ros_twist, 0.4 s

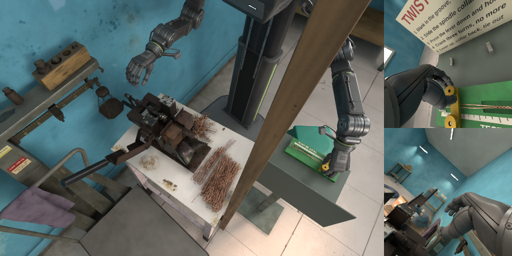R 535 -83 286, 64 18 -74, 72 20 67, 35, tips 12 15 105, 18 63 106, 3 63 105, -10 64 102, -23 65 92. L 205 568 81, -9 -6 -99, -78 -61 11, 19, tips 13 -23 104, 20 -54 105, 5 -55 104, -8 -34 50, -18 -33 45. Base. Camera 771 460 925, -33 -38 -87, -73 69 -2

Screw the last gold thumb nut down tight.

right_twist: {linear: {x: 0.001, y: 0.000, z: 0.000}, angular: {x: 0.00, y: 0.00, z: 0.00}}
right_gripper: {position: 0.036}
right_thumb: {thumb_x: 0.000, thumb_y: 0.000, thumb_z: 0.000}
right_index: {index_x: 0.000, index_y: 0.000, index_z: 0.000}
right_middle: {middle_x: 0.000, middle_y: 0.000, middle_z: 0.000}
right_ring: {ring_x: 0.000, ring_y: 0.000, ring_z: 0.000}
right_little: {little_x: 0.000, little_y: 0.000, little_z: 0.000}
left_twist: {linear: {x: 0.001, y: -0.001, z: -0.001}, angular: {x: 0.00, y: -0.01, z: -2.10}}
left_gripper: {position: 0.004}
left_thumb: {thumb_x: 0.000, thumb_y: 0.000, thumb_z: 0.000}
left_index: {index_x: 0.001, index_y: 0.002, index_z: 0.000}
left_middle: {middle_x: 0.000, middle_y: 0.000, middle_z: 0.000}
left_ring: {ring_x: 0.000, ring_y: -0.002, ring_z: -0.005}
left_little: {little_x: -0.001, little_y: -0.003, little_z: -0.004}
cmd_vel: {linear: {x: 0.000, y: 0.000}, angular: {z: 0.000}}
